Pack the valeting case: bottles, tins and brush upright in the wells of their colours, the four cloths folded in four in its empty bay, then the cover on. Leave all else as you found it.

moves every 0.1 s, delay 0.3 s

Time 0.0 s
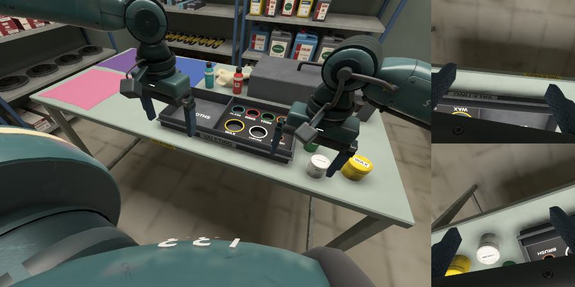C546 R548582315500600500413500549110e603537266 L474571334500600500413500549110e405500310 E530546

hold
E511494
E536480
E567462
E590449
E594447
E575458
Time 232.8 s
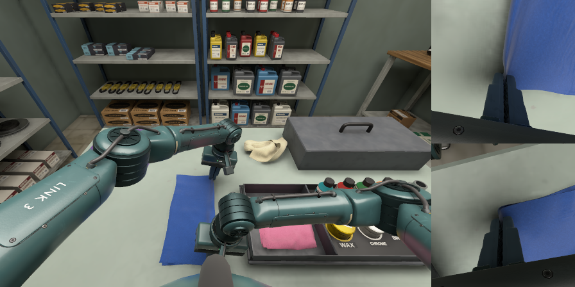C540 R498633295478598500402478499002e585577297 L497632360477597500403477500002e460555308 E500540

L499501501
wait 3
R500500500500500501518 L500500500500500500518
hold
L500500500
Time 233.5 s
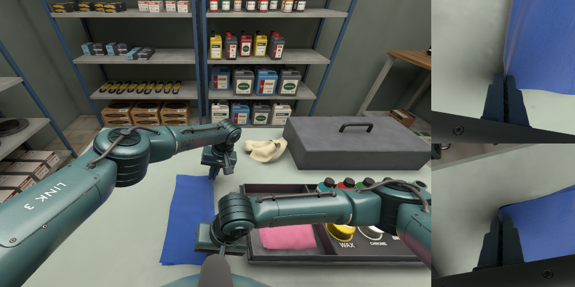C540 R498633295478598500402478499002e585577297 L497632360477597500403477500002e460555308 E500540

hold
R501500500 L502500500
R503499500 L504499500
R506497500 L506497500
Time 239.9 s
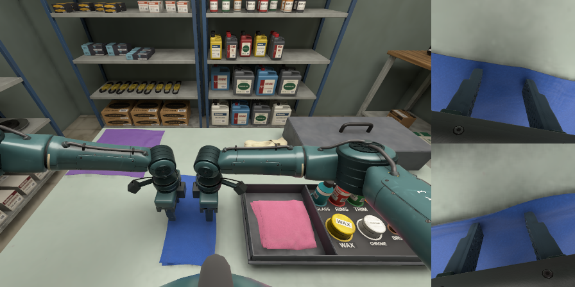C540 R497634328500600501501501400052e567562308 L468632328500600499499501600050e405548301 E500540

R500504500 L500504500
L500503500
hold
hold
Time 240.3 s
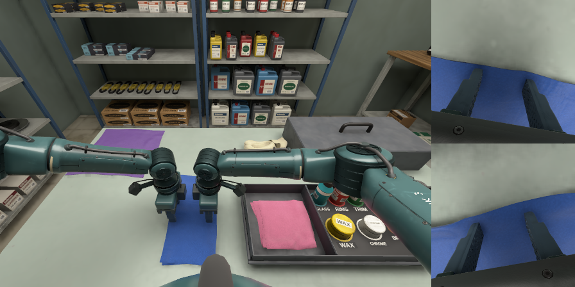C540 R496636328500600501501501400052e567563308 L468634328500600500500500600050e405549301 E500540

hold
R500502500500500500493 L500502500500500500493
hold
R501501501500500500496
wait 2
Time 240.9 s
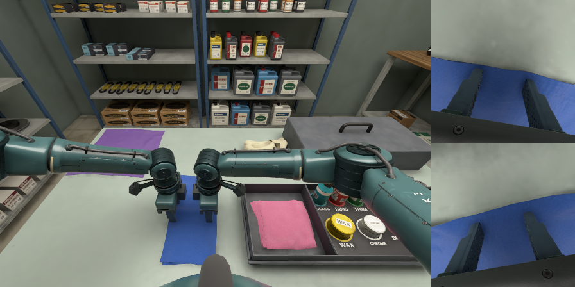C540 R496636328500600500501500400046e567563308 L468634328500600500500500600044e405549301 E500540

R500501500
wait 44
R500502501500500500493 L500502500500500500493
hold
R500501500500500500496
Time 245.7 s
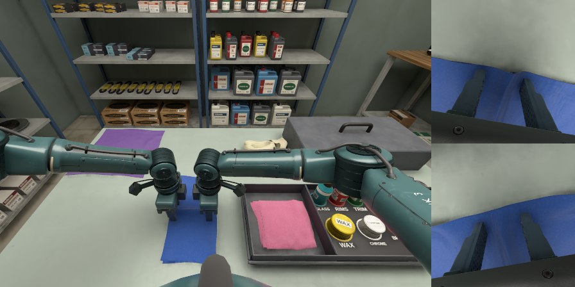C540 R496636328500600500501500400042e567563308 L468634328500600500500500600044e405549301 E500540

L500502500500500500497
hold
hold
R501501500500500500493 L499502500499500500493
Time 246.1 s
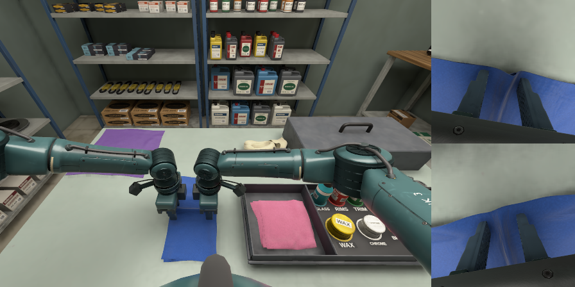C540 R496636328500600500501500400034e567563308 L469634328500600500500500600034e405549301 E500540

hold
R500502501500500500497 L500502500500500500497
hold
hold
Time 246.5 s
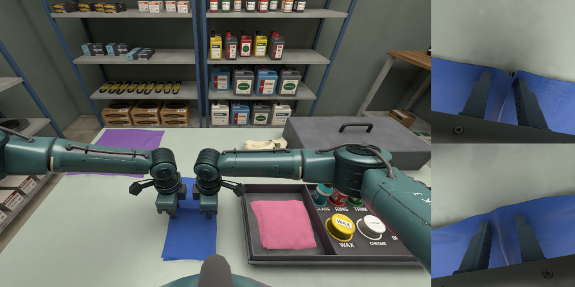C540 R496636328500600500501500400027e567563308 L469634328500600499500501600027e406549301 E500540

hold
R500501500500500500493 L500502499500500500493
hold
L499502500
